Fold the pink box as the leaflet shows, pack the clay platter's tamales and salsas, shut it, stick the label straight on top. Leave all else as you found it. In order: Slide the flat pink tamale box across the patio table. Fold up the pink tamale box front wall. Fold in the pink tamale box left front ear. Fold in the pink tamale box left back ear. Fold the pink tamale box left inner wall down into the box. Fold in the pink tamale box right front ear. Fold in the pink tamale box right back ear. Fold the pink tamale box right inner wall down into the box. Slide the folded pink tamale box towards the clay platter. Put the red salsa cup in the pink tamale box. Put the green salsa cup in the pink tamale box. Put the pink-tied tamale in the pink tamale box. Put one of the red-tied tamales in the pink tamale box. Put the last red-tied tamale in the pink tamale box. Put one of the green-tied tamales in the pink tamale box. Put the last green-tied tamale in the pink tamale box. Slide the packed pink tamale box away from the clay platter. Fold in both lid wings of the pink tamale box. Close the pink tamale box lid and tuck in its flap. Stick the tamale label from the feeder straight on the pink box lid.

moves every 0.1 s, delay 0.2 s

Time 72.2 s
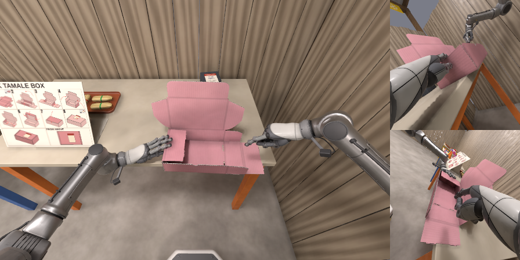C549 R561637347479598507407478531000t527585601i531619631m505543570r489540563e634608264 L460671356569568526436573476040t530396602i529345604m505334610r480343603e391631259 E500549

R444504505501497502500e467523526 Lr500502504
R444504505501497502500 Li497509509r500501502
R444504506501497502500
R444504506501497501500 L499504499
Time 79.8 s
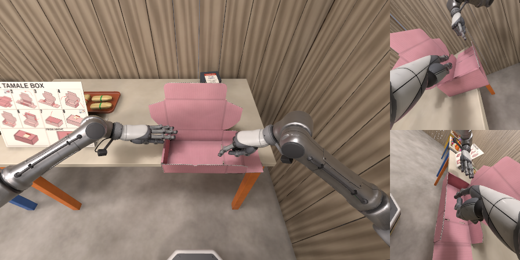C549 R546640335495600502406494533000t527585602i532619631m505543570r489540563e630612266 L458646355529596508408530475038t530395601i529347608m505334611r481344606e370603276 E500549

R545515474497501495500e523483463 L521481509498500509500
R529531477497503495500e509498468 L521481509498500509500
R512543482498505494500 L519481509498501509500
R501534489498504496500 L512487506
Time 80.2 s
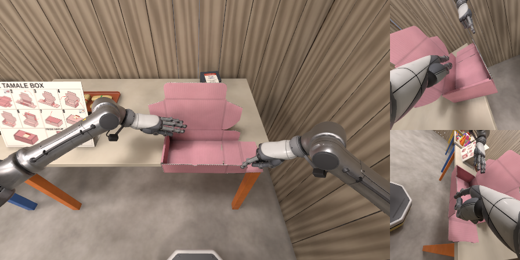C549 R564648325502600499406502535000t527585602i532619631m505543570r489540563e639606250 L467637360513599504404514475038t530395601i528348608m505334611r481344606e375599289 E500549

R499514495499502498500
L500499499500500500500
L499499498
hold
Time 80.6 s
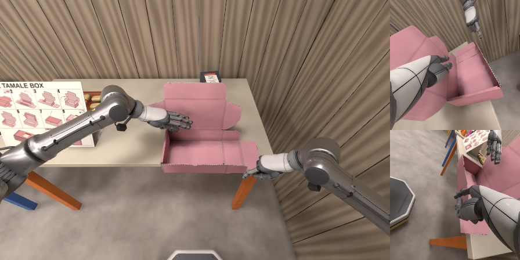C549 R565654323505600498407505537000t527585602i532619631m505543570r489540563e637610246 L469635361510599503404510476038t530395601i528348608m505334611r481344606e378597294 E500549

hold
hold
R499500500 L499500499
L498500498
R499499499
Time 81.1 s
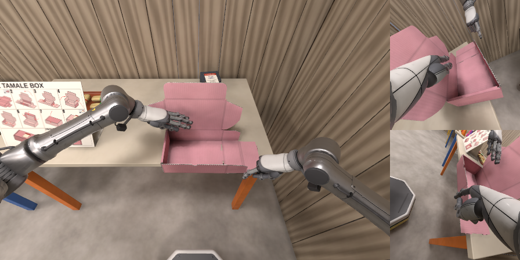C549 R565655323505600498407505537000t527585602i532619631m505543570r489540563e637610246 L469635361510599503404511476038t530395601i528348608m505334611r481344606e378597294 E500549

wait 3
Li500499499m500501500
Lt500502501i501508508m500524518r500508507
Lt499507502i502515513m500577525r503553526
Lt497515502i503522516m501613488r506603504
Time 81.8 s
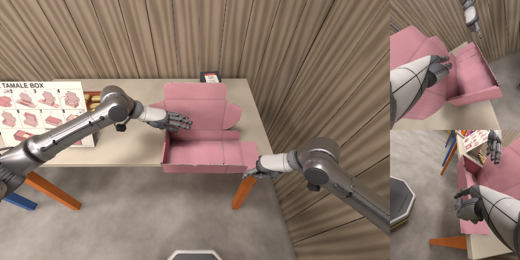C549 R565654323505600498407505537000t527585602i532619631m505543570r489540563e637610246 L469635361510599503404511476037t530395601i528348609m505336612r481344606e378597294 E500549

Lt497517501i503518512m501592440r507602453
Li501512506m501542437r506558434
Lt499506499
Lt500502498i500502500
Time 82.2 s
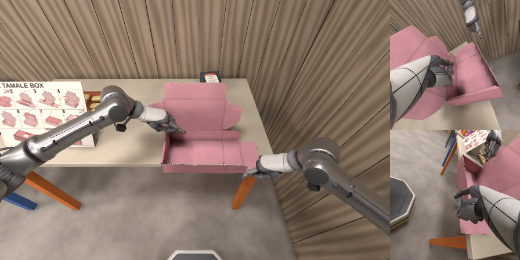C549 R565655323505600498407505537000t527585602i532619631m505543570r489540563e637610246 L469635361510599503404511476000t528410602i531375629m506457588r489458591e378597294 E500549

Lt500501500i500501500r500499496
L508505497500497501500t500501501m500500498
R499499501 L524517494499490503500
R499500502 L535530492499485503500
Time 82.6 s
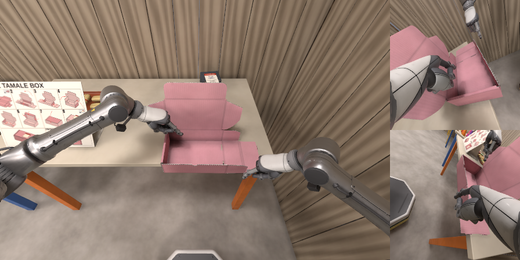C549 R565654323505600498407505537000t527585602i532619631m505543570r489540563e637610246 L469635361510599503404510475000t527414602i531384633m505456571r489459564e378597294 E500549

R500500503500499500500 L534539492499485503500i501497498
R500499502 L524545493500487502500
R499499502500499500500 L512549494501491501500
R499499502 L504547494501494500500
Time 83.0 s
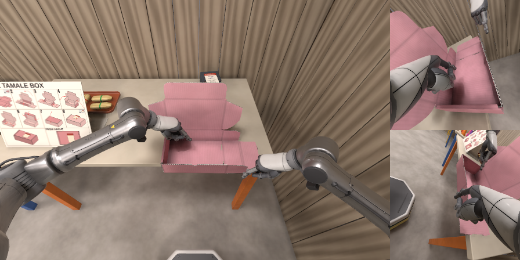C549 R564655324505600498407505536000t527585602i532619631m505543570r489540563e636610248 L481648358505600501410505458000t527415602i531385634m505456571r489459563e389611292 E500549

R499499502500499500500 L500537496i500496498
R499499503 L500527498501498500500
R499499503501499500500 L499520500
R499499502 L500515499
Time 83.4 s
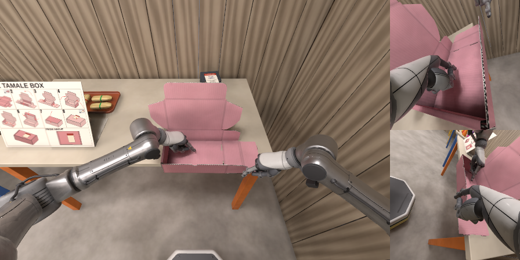C549 R564655325505600498407505535000t527585602i532619631m505543570r489540563e636610250 L483666357505600502413505451000t527415602i531386634m505456571r489459563e393619287 E500549

L499512498i500496497
Li500496497
Li501497497
hold
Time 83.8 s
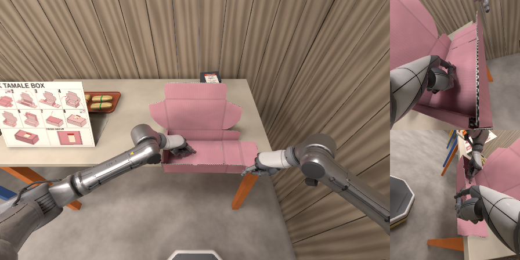C549 R564655327505600499406505535000t527585602i532619631m505543570r489540563e636610251 L483669358508600504414509451000t527415602i530383633m505456571r489459563e393621286 E500549

Li501499497
Li500502498
Li500504500
R500499499 Li500508501
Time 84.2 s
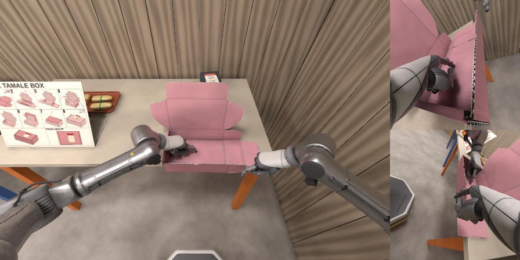C549 R564655327505600498406505535000t527585602i532619631m505543570r489540563e636610250 L483670358508600504414509450000t527415602i532377628m505456571r489459563e393621285 E500549

Li500506503
R500499499
Li500506504
R500499501 Li500507504
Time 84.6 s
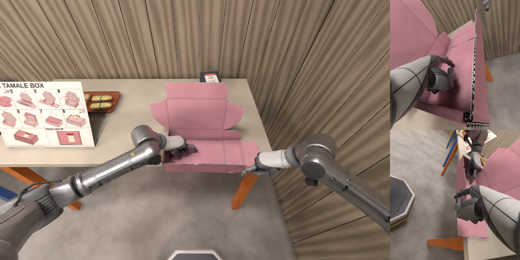C549 R564655326505600498406505535000t527585602i532619631m505543570r489540563e636610250 L483670358507600504414508450000t527415602i531377627m505456571r489459563e393621285 E500549

R498498515499502498500
R496496531498503497500 Li500508504
R491497539499503497500 L499505499i500509504
R486498539 Li500509504
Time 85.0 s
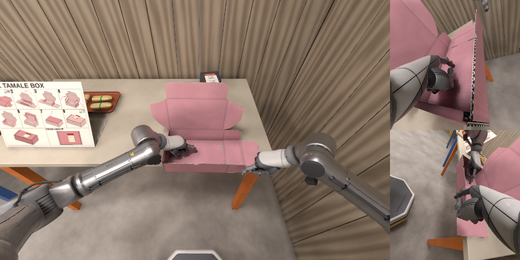C549 R564654331506600497407507536000t527585602i532619631m505543570r489540563e634610257 L483669358507600504414508450000t527415602i531377628m505456571r489459563e393621285 E500549

R477499533i499501500 Li500510504
R469498525
R463499514e473514525 Li500508503
R460499504i499502499e473515518 Li500508504
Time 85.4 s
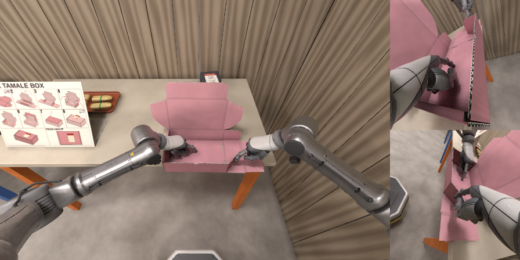C549 R557654345508600496408509538000t527585602i532617632m505543570r489540563e626613272 L483669358508600504414509450000t527415602i532378629m505456571r489459563e393621285 E500549

R461499491e478515509
R465499482i500503499e483514502 Li499510504
R474499477e489512496 Li499511504
R484499479e494509493
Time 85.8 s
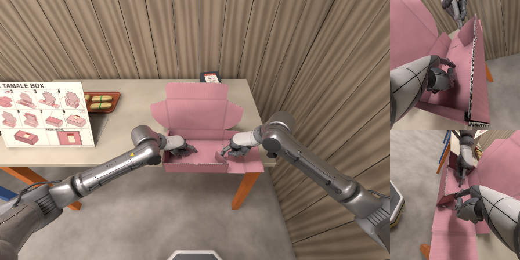C549 R541654345508600497408509538000t527585602i530618631m505543570r489540563e617620276 L484669358508600504414509450000t527415602i532378630m505456571r489459563e394621285 E500549

R498496495 Li499512504
R509490512 Li498513504
R515476517500500501500i501500500
R517463512501499503500 Li499514505
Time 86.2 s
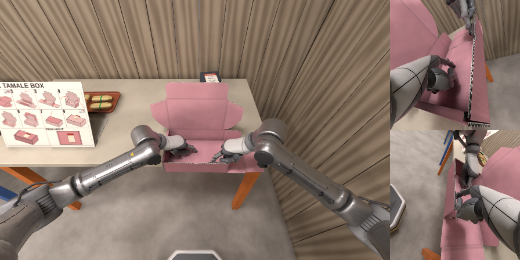C549 R537653341508600497408509538000t527585602i530620631m505543570r489540563e617620276 L484669358508600504414509450000t527415602i531378630m505456571r489459563e394621285 E500549

R526467513501499504500i501499500
R538480518501499504500 Li498514505
R546494524501499504500i500499500e518484494
R548501527502499504500
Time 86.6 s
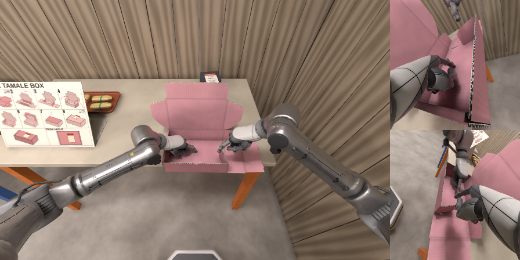C549 R546641347504600498407505537000t527585602i531619631m505543570r489540563e624612278 L484669358508600504414509450000t527415602i531379630m505456571r489459563e394621285 E500549

R548505528502499504500
R547506528501499503500 Li499514504
R543509531501499503500
R536513536502499503500 Li499515504
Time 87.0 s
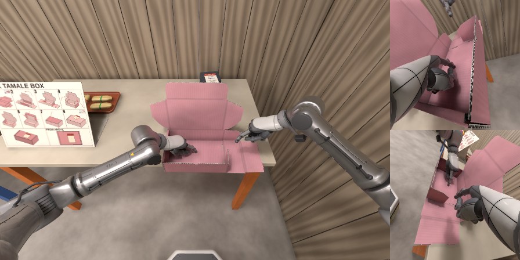C549 R565642359498600500407498536000t527585602i531619631m505543570r489540563e630606276 L484669358508600505414509450000t527415602i531380631m505456571r489459563e393621285 E500549

R523519541502498502500
R509524544501498502500 Li499515504
R495525541501498501500 Li499515504
R484523535
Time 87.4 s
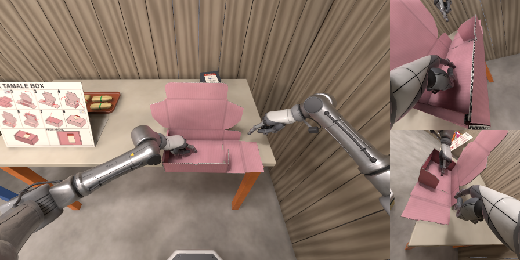C549 R578648374493600502406493533000t527585602i531619631m505543570r489540563e624605286 L484669358508600505414509450000t527415602i531380631m505456571r489459563e393621285 E500549

R472515520502499499500 Li498516505
R463507503
R469502483501503499500
R481499468500507498500
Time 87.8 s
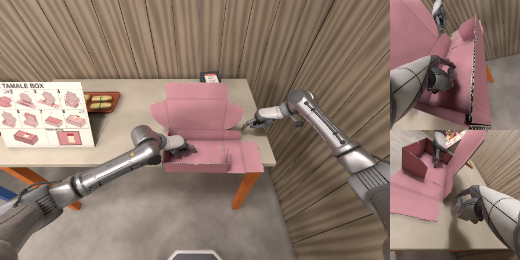C549 R570656386491600502405491531000t527585602i531619631m505543570r489540563e615607294 L484669358508600505414509450000t527415602i532381631m505456571r489459563e393621284 E500549

R488498461499511498500
R487499460499514498500 Li498517505
R482499462498515497500e504520466
R476498465498515497500
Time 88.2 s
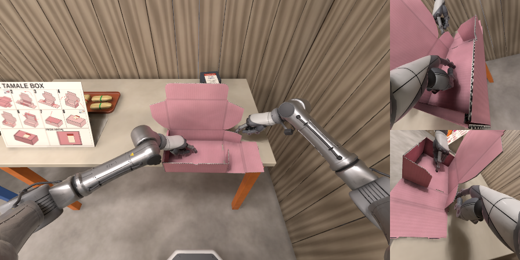C549 R563656374494600503410494542000t527585602i530618631m505543570r489540563e620613281 L484669358508600505414509450000t527415602i531380631m505456571r489459563e393621285 E500549

R470498470498516497500
R466498476498516497500i502500500 Li498517505
R461498484497516498500
R458497491497517498500
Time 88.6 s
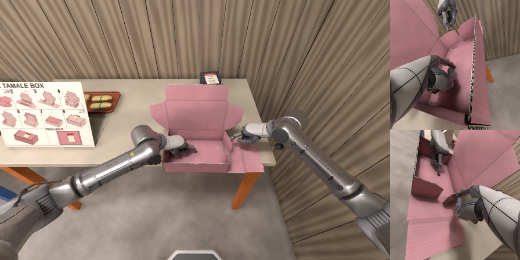C549 R553655361499600501422499562000t527585602i530618631m505543570r489540563e616622272 L484669358508600505414509450000t527415602i531381631m505456571r489459563e393621285 E500549

R458497501497518497500 Li499518504
R460497509497518497500
R467497515497516497500
R477497516498513498500
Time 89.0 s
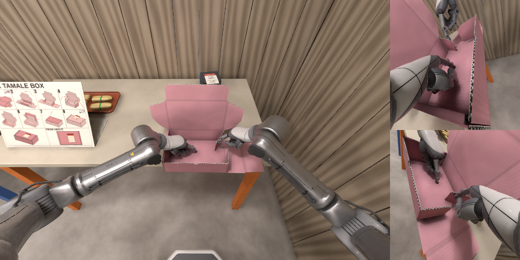C549 R538655358502600497439504580000t527585602i532618631m505543570r489540563e601630276 L484669358508600505414509450000t527415602i531381631m505456571r489459563e394621285 E500549

R493493504499505498500 Li498518505
R508487490500496499500i500502500
R516472487502490501500
R519461490504488503500i499501500e525488499
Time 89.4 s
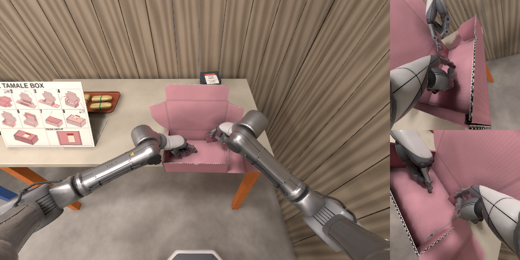C549 R531653361504600493451507587000t527585602i532618631m505543570r489540563e596631279 L484669358508600504414509450000t527415602i532381630m505456571r489459563e394621284 E500549

R529468493505482504500 Li498519505
R541485492504476505500i499499500
R551499491502472504500
R555505491502471504500e548471479 Li498519506
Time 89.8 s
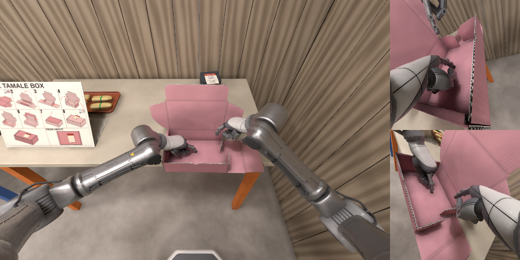C549 R541641358501600500433500574000t527585602i531619631m505543570r489540563e611624276 L484669358508600504414509450000t527415602i531381631m505456571r489459563e394621285 E500549

R556509490502472505500e541472480
R554511488502473506500e533475481 Li498519505
R551514483503478508500e526483476
R548518477504484511500e519492468 Li498518505
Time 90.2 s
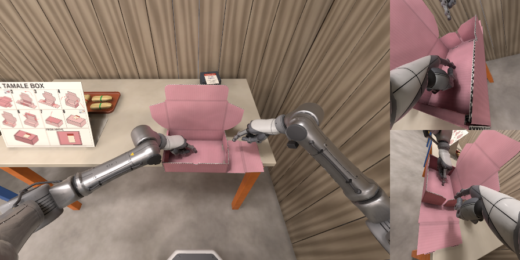C549 R565644353493600503408492538000t527585602i531619631m505543570r489540563e628613268 L484669358508600505414509450000t527415602i531381631m505456571r489459563e393621285 E500549

R542524470504491515500e511502458
R536528465504498518500
R527533462505503518500 Li498518504
R518537461505506517500 Li499517504
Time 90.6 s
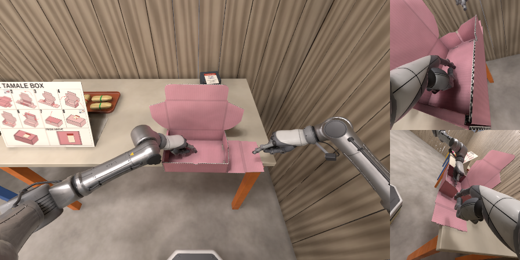C549 R580652344476597506406475523000t527585602i531619631m505543570r489540563e633613250 L484669358508600505414509450000t527415602i531382632m505456571r489459563e393621285 E500549

R507540461505509516500 Li499517504
R498542462505512515500
R492543462505513513500
R491542464505513512500
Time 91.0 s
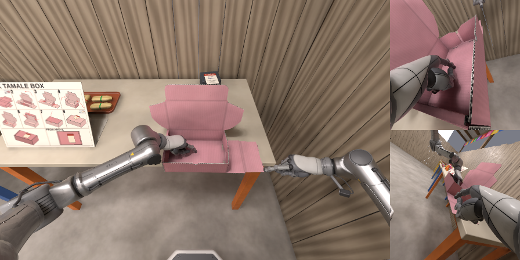C549 R585669327452586519420449530000t527585602i531619631m505543570r489540563e626622228 L484669358508600505414509450000t527415602i531382631m505456571r489459563e393621285 E500549

R493528476503509508500
hold
hold
hold
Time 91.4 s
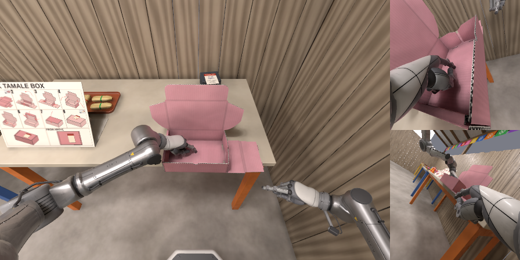C549 R583680318445578529431438538000t527585602i531619631m505543570r489540563e615629216 L484669358508600505414509450000t527415602i531381631m505456571r489459563e394621286 E500549

hold
hold
hold
R498499500
hold
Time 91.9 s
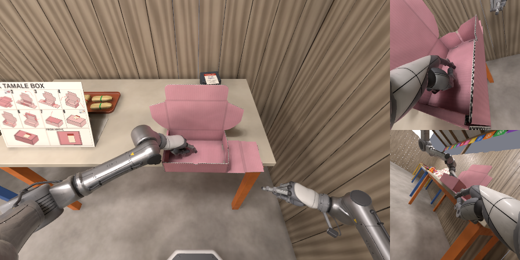C549 R583680318446579529431438538000t527585602i531619631m505543570r489540563e616629216 L484669358508600505414509450000t527415602i531382631m505456571r489459563e393621285 E500549

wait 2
Rt500501500i500502499m501500500
Rt501505501i500509496m500496511r500499505
Rt502512502i499523486m500517551r499502534
Rt503516500i498527481m499574565r496542565 Li499516504
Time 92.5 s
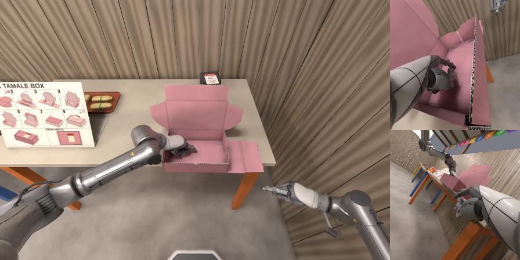C549 R583680318446579529431438538000t527587603i531625629m505541576r489539567e616629216 L484669358508600505414509450000t527415602i531382631m505456571r489459563e393621285 E500549

Rt502514498i498525479m499623526r492605544
Rt502509496i499514487m499603489r493612505
Rt501504497i500507493r496571477
Rm500512488r499522483
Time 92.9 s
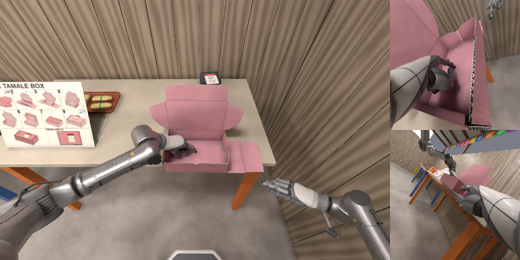C549 R583680318446579529431438537034t530603603i529653607m505653623r482633624e616629216 L484669358508600505414509450000t527415602i531381631m505456571r489459563e393621285 E500549

Rt500501499i500501499m500504495r499506494
R498507499 Li498516504
R496522499501502501500m500501499
R494535500501503502500
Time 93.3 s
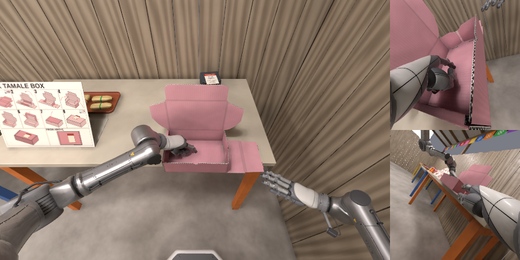C549 R583681318446579529431438538039t530604601i529655605m505665610r481656606e615629217 L484669358508600505414509450000t527415602i531381631m505456571r489459563e393621285 E500549

R493539501501503502500
R493532507501502501500
R492519516
R492505523
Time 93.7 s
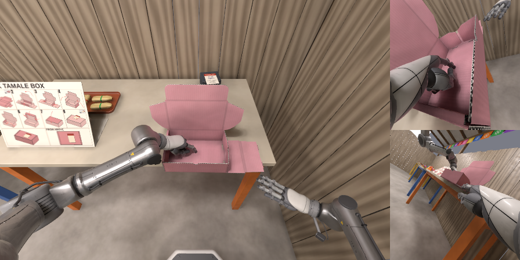C549 R580696319444576532434435539039t530605601i529655605m505665610r481657606e608635221 L484669358508600505414509450000t527415602i531381631m505456571r489459563e393621285 E500549

R493494523500501499500
R495485518
R498475512501500501500 Li499516505
R500469509
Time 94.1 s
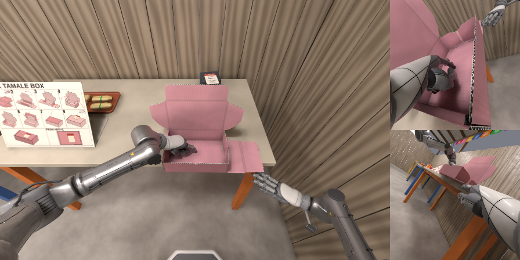C549 R578695328445577533434436539039t530605601i529655605m505665610r481657606e607636228 L484669358508600505414509450000t527415602i531381631m505456571r489459563e393621285 E500549

R501467510501498502500
R499469514501496502500m500501499e513493511
R495472518501495502500e512494518
R493474520501495502500m500503497
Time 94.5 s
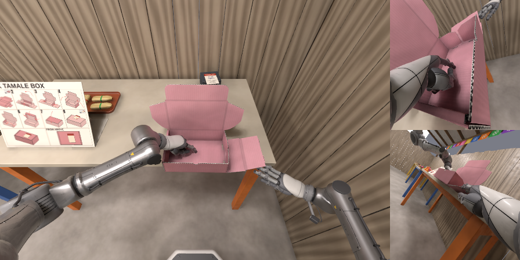C549 R578682332442575532435434537038t530605601i529655605m505664612r481657606e611634230 L484669358508600505414509450000t527415602i531381631m505456571r489459563e393621285 E500549

R491474521501495502500
R488476521501495502500m500503496
R483480520501495501500
R478483519501496501500m499503497
